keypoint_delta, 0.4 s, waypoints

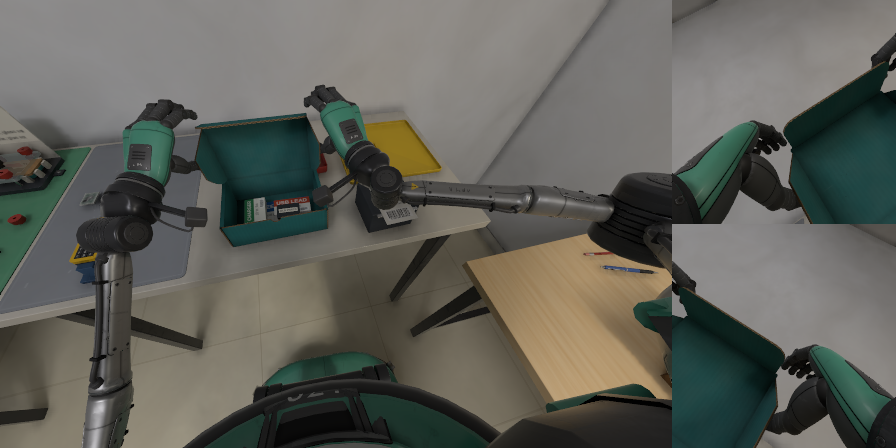R -37 264 445, -45 47 76, -23 -88 41, 69, tips 19 5 124, 21 89 125, 4 89 125, -12 90 122, -26 88 109. L -272 265 388, 4 47 88, -2 88 -47, 69, tips 18 -5 125, 21 -89 126, 4 -89 125, -12 -90 122, -27 -92 108. Base. Head -9 47. Camera 474, 2 81 58, 100 -2 0

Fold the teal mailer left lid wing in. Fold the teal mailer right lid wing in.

R495486520482526440464544462t501500500i500500500m500500500r500500500l499503499 L495486521544523457549549479t500500500i500500500m500501500r500500500l500500500 B500500500
